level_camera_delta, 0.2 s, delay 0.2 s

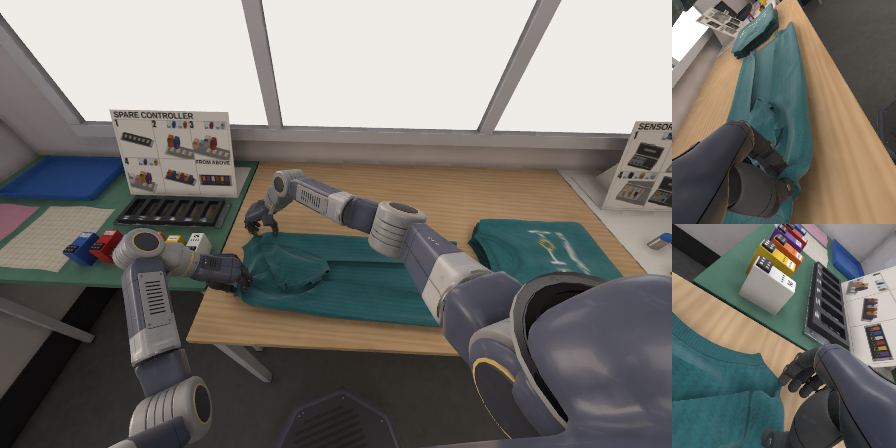R -228 613 492, 2 100 -1, -98 2 20, 50, tips 15 14 124, 21 79 125, 4 80 125, -13 80 122, -28 82 109. L -254 594 284, 7 100 1, -98 7 -19, 0, tips 14 -44 122, 16 -59 125, 4 -58 125, -13 -51 121, -28 -53 109. Base. Camera 1454, 0 76 65, 100 0 0

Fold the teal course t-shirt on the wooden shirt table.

R500514497501495500501t500500501i501501500m500500500r500500500l500500500 L500500500t506469482i504523490m501511495r500500500l500500500 B500500500
